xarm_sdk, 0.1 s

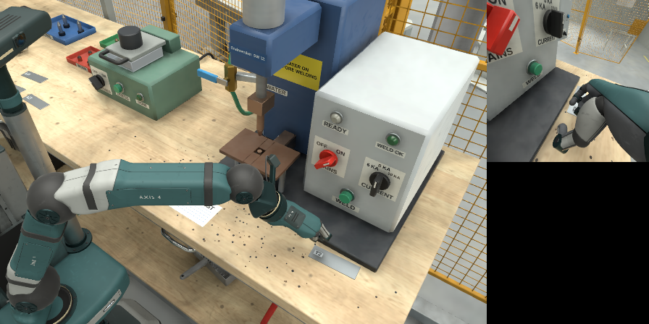R 537 435 943, -13 45 -88, 99 7 -11, 28, tips 16 17 108, 16 77 108, 6 43 74. Camera 770 -100 1673, -44 59 -68, 80 60 -1
arm.set_servo_cartesian([536.9, 434.7, 943.2, -173.0, -27.3, 90.9])
arm.set_gripper_position(246)
arm.move_thumb(15.5, 17.2, 108.1)
arm.move_index(15.9, 76.6, 108.3)
arm.move_middle(5.9, 43.4, 73.7)

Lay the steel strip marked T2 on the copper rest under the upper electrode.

arm.set_servo_cartesian([538.6, 433.5, 935.2, -173.4, -23.3, 94.9])
arm.set_gripper_position(263)
arm.move_thumb(15.7, 15.7, 106.7)
arm.move_index(15.3, 78.4, 107.5)
arm.move_middle(5.9, 43.3, 74.2)
